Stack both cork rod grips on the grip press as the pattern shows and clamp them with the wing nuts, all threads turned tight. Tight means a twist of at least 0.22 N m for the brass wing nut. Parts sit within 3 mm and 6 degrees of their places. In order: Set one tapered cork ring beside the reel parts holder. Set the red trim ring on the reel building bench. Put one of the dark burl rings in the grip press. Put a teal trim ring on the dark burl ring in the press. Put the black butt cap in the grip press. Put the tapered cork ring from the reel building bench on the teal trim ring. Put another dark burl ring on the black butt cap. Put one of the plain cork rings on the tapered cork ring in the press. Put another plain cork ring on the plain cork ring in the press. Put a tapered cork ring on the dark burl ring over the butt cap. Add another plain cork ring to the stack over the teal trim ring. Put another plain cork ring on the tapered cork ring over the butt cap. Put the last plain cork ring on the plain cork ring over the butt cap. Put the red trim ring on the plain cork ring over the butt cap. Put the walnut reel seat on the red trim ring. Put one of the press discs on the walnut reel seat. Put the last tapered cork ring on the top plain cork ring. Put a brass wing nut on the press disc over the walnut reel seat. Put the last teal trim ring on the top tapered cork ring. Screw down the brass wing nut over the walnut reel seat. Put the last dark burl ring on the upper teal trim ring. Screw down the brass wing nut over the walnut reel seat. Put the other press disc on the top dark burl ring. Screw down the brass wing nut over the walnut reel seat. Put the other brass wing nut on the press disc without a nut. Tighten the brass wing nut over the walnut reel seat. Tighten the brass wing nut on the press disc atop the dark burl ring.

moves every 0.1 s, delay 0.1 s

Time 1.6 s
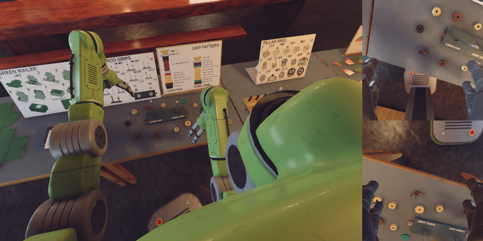C558 R530663336500600500414500449126t518426647i518574647m482574647r482426647e537626264 L427631362500600500586500551126t518574647i518426647m482426647r482574647e440584288

R500499499 L500499498
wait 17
R501499499501500499500 L498499499t500499500i500501500m500501500r500499500
R508498506503500495500t500506500i500494500m500494500r500506500 L490498501502498504500t500494500i500506500m500506500r500494500
R517496514506500491500t500512500i500489500m500489500r500511500e499500506 L479496503505495508500t500488500i500512500m500512500r500488500
R528491525509500485500i500489500m500489500r500511500e499499510 L466492506507491513500t500488500i500512500m500512500r500488500
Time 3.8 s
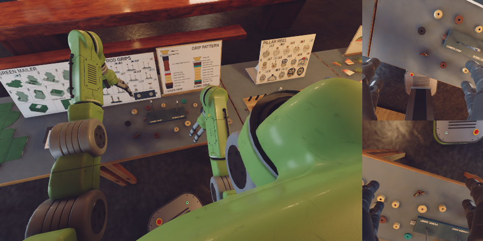C558 R532663338504600502414505449125t518429647i518570647m482570647r482430647e537626264 L424631363497600501585502552125t518570647i518430647m482430647r482570647e440584288

R535485533513500480500t500509499i500489499m500489499r500511499 L455487509509489517500t500491500i500511500m500511500r500489500
R541476542516499475500t500506500i500489500m500489500r500511500 L445481511512487521500t500494500i500511500m500511500r500489500
R544467547519499473500t500505500i500489500m500489500r500511500 L439475512515486523500t500495500i500511500m500511500r500489500
R541458549520499472500t500506500i500488500m500488500r500512500 L439469512517485524500t500495500i500511500m500511500r500489500
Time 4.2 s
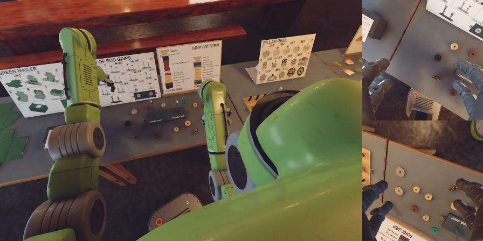C558 R548655354532593520421538452098t518441647i518556647m482556647r482444647e537627269 L404624368472595513574513566098t518558647i518444647m482444647r482556647e438586287

R536451549521498472500t500507500i500489499m500489499r500511499 L440463511518486524500t500494500i500511498m500511498r500489498
R529444547522497473500t500508500i500489494m500489494r500511494 L443458509519487524500t500492500i500511494m500511494r500489494
R524440544522497475500t500508500i500488488m500488488r500512488 L446454507520489524500t500492500i500512489m500512489r500488489
R516435541522496476500t500508498i500488485m500488485r500512485 L450449505522490523500t500491498i500511486m500511486r500489486
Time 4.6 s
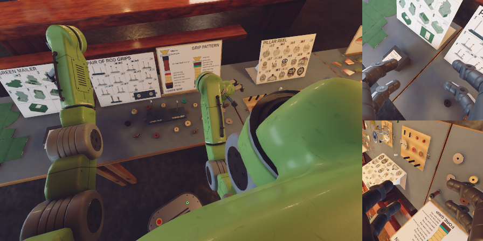C558 R563635374561566544443575467076t518450647i518542644m482542644r482458644e536629278 L379609373440576525554515583075t518550647i518459643m482459643r482541643e435589287

R510433538522495476500t500509495i500496493m500496493r500504493 L454445504522491523500t500491494i500504493m500504493r500496493
R502429536522493476500t500509491i500497494m500497494r500503494 L459440503523493523500t500491491i500503494m500503494r500497494
R496428533522492476500t500510489 L464438502523495523500t500491488
R489427529521492477500t500504494 L470436501524497522500t500496493
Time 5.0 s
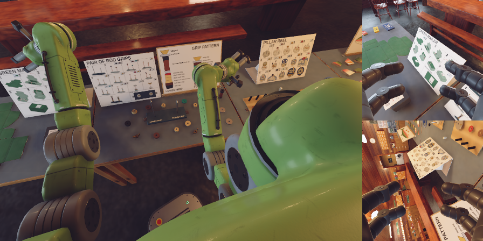C558 R567607391572528563472595488055t518462640i518533632m482533632r482467632e534629286 L361586376418544536541503591055t518538640i518467633m482467633r482533633e432591286

R483428526521491478500t500503495 L475433500524500522500t500497495
R476428523520489478500t500502496 L482431498524502523500t500498497
R470430520519488478500t500503498i500498500m500498500r500502500 L488429497524504523500t500497499i500502499m500502499r500498499
R463431516518487477500t500503502i500494499m500494499r500506499 L496428497524507523500t500497501i500507498m500507498r500493498
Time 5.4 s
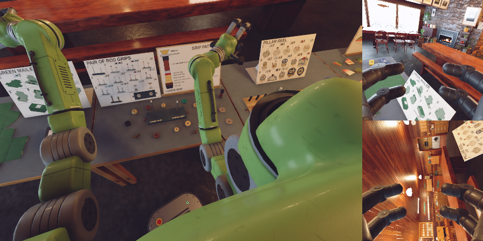C558 R559577402566488574502599514049t518467633i518532630m482532630r482468630e532628293 L351558376410505543542485589050t518534633i518468631m482468631r482532631e429593285

R457434514517486477500t500501499i500500501m500500501r500500501 L503428496522510523500t500499499i500499500m500499500r500501500
R451437511517485477500t500500497i500502500m500502500r500498500 L512430496521514524500t500500498i500498501m500498501r500502501
R447441508515485477500 L520433497519518524500t500500497
R442447505513484477500i500502500m500502500r500498500 L530439499515523524500
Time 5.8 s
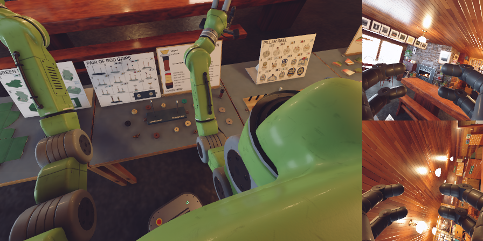C558 R541550409543454577527588538047t518468631i518531631m482531631r482469631e529626300 L354528376422464552561476575047t518532632i518469631m482469631r482531631e426594284

R440452502512484477500 L537445500511525524500
R450465500509486481500 L534462501506522519500
R463478498506490485500 L527479501501517513500
R470485498504492488500 L522489501499514510500
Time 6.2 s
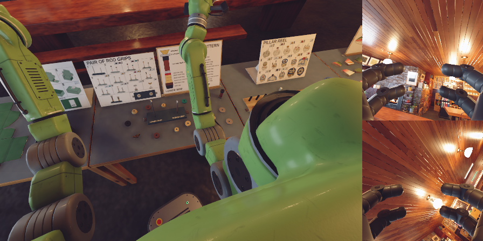C558 R519532410513435575540573556048t518468630i518532631m482532631r482468631e527623305 L368509378453440565585488551048t518532630i518468631m482468631r482532631e423593281

R472486498504492489500 L521489500499512509500
R472486498503492489500 L520490500498512508500
R468487498503492488500 L521496502495513507500
R462489497502491486500 L522504502491514507500
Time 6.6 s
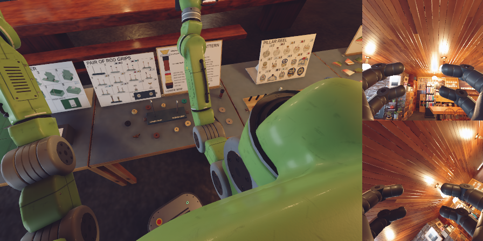C558 R506527410496431572545563563048t518468630i518532631m482532631r482468631e526620307 L376505379472437572593500536048t518532630i518468631m482468631r482532631e424583273

R458490497502490484500e499488498 L523508503489515507500e502467481
R454491496502489482500e499490501 L522513503486515506500e498483488
R442497498500487477500 L518524504480514504500e496494490
R435503500498487473500e495495510 L513537504474513503500e495496490
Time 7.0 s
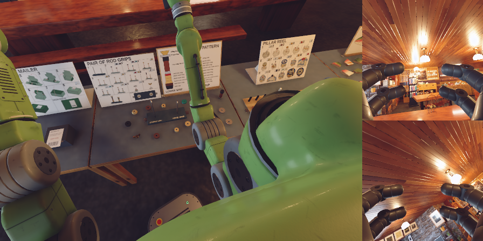C558 R488524409471432567549550572048t518468630i518532631m482532631r482468631e525615308 L386510381493448585598512516048t518532630i518468631m482468631r482532631e426572265

R432509497497486468500e494494511 L503549500469509499500e495497488
R430519496494486463500e494492512 L492557493464504496500e495497488
R436531498490487459500e493488513 L480560483463497493500e496499489
R448541500487491457500e493484514 L472557475465491491500e495502492
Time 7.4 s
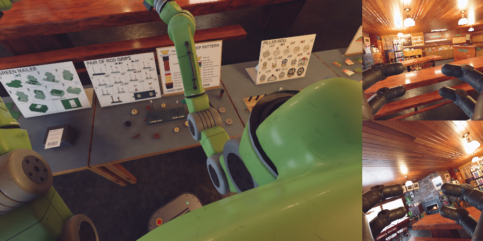C558 R459530409434458562554532578048t518468630i518532631m482532631r482468631e521609314 L387532381501490599599513500048t518532630i518468631m482468631r482532631e425570260

R467548503484496456500 L467552469469486490500e495506495
R485550506482501457500e494475509 L464546465472483490500e494508498
R504543506483505461500 L466538464477482491500e493509500
R515537506484508465500 L470532466481482493500e493510502
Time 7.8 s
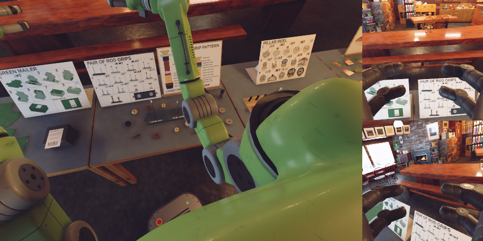C558 R448552411424515563565514575048t518468630i518532631m482532631r482468631e516598320 L372554368483531593599502517048t518532630i518468631m482468631r482532631e423573256

R520523504488509473500 L477521472486485495500e494507503
R520517502491508480500 L484514478490489496500e495505504
R513508500495505489500 L492507487494494497500e496502504
L498501494
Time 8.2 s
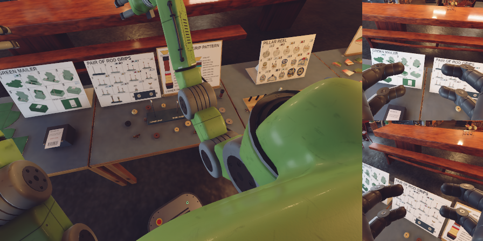C558 R455563413442548566575500566048t518468630i518532631m482532631r482468631e514589322 L363563357470549582594500535048t518532630i518468631m482468631r482532631e421577256

R501500498499500499500
hold
hold
hold
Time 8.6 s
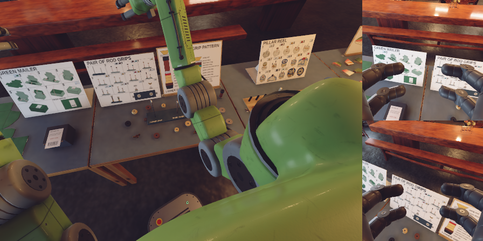C558 R456563413443550566576500565048t518468630i518532631m482532631r482468631e513587322 L362563357469550581593500536048t518532630i518468631m482468631r482532631e421577257

hold
L501499499
hold
hold
R501499498 L502498498
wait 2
R501499498
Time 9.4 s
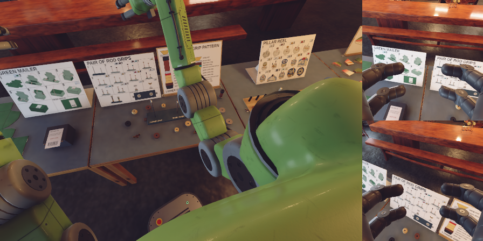C558 R456563413443550566576500565048t518468630i518532631m482532631r482468631e513587322 L363563357470550581594500535048t518532630i518468631m482468631r482532631e421577257

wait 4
B500500501
B502502507
B505504515
B508506524
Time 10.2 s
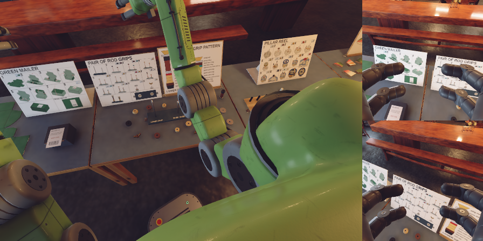C558 R456563413443550565576500565048t518468630i518532631m482532631r482468631e513587322 L363563357469550581594500535048t518532630i518468631m482468631r482532631e420577257

B511508532
B513510541
B516512549
B518514556
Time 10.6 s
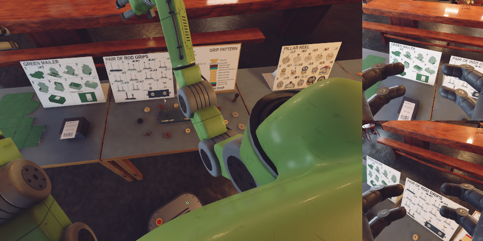C558 R456563413443550565576500566048t518468630i518532631m482532631r482468631e515587322 L362563357469550581593500535048t518532630i518468631m482468631r482532631e421577258

B520516562
B521517568
B523518574
B524520578
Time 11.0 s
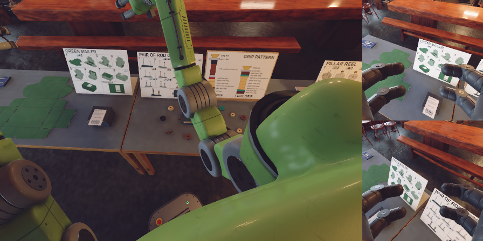C558 R456563413443550565576500565048t518468630i518532631m482532631r482468631e517587321 L363563357469550581594500535048t518532630i518468631m482468631r482532631e422577258

L499500498 B526521582
B527522585
B527523587
B527523587
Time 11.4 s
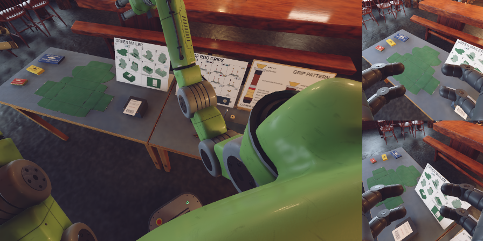C558 R456563413443550565576500565048t518468630i518532631m482532631r482468631e517587321 L363563357469550581594500535048t518532630i518468631m482468631r482532631e423577258

B527523588
B527523588
B527523586
B527522585
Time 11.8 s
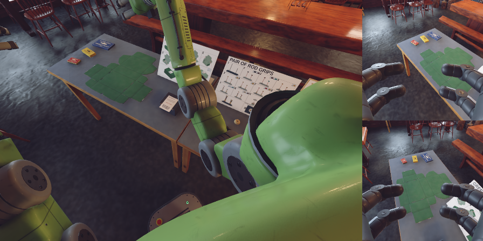C558 R456563412443550565576500565048t518468630i518532631m482532631r482468631e518587321 L363563357470550581594500535048t518532630i518468631m482468631r482532631e424577258

B525520580
B524520577
B522518571
B521517566
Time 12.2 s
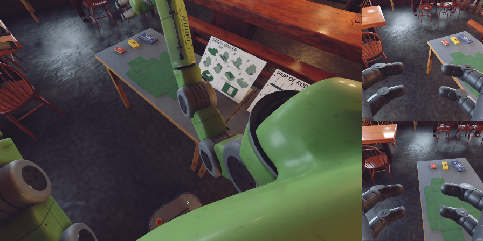C558 R456563412443550565576500565048t518468630i518532631m482532631r482468631e518587321 L363563357470550581594500535048t518532630i518468631m482468631r482532631e423577257

B519515559
B517513552
B514511545
B512509538
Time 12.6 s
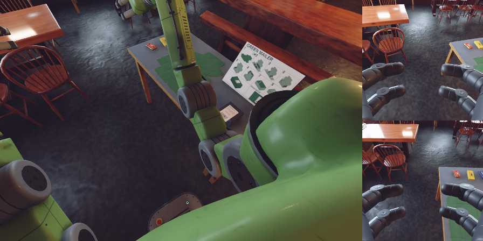C558 R456563412443550566576500565048t518468630i518532631m482532631r482468631e516587322 L363563357470550581594499535048t518532630i518468631m482468631r482532631e423577257

B509507529
B507505520
B504503511
hold
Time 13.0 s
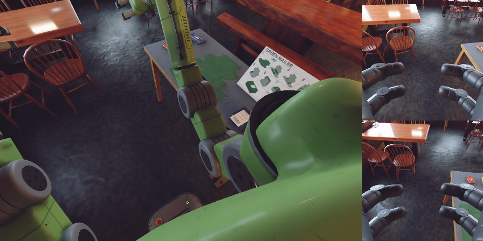C558 R456563412443550566576500565048t518468630i518532631m482532631r482468631e515587322 L363563357470550581594499535048t518532630i518468631m482468631r482532631e422577257

B501500501
B503499500
B506500500
B509500499
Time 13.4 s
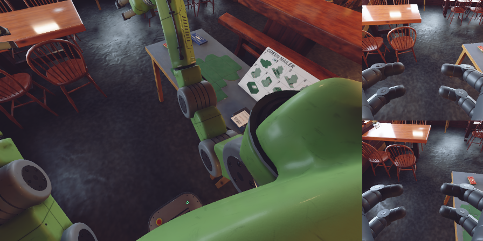C558 R456563413443550566576500565048t518468630i518532631m482532631r482468631e513587323 L363563357469550581594500535048t518532630i518468631m482468631r482532631e420577257

B512500500
B514500500
B516500500
B518500500
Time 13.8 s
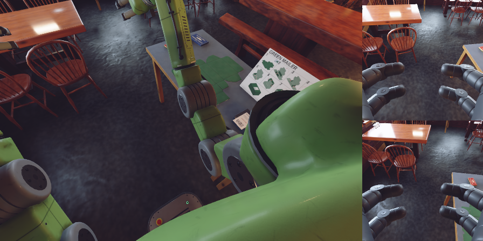C558 R456563413443550565576500565048t518468630i518532631m482532631r482468631e514587322 L363563357470550581594500535048t518532630i518468631m482468631r482532631e421577256

B520499500
B522500500
B524500500
B527500501
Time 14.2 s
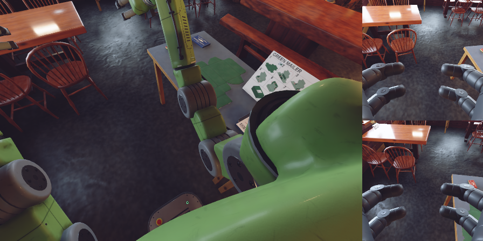C558 R456563413443550566576500565048t518468630i518532631m482532631r482468631e513587322 L363563357469550581594500535048t518532630i518468631m482468631r482532631e421577256

B529499501
B531500500
B533500500
B535500500
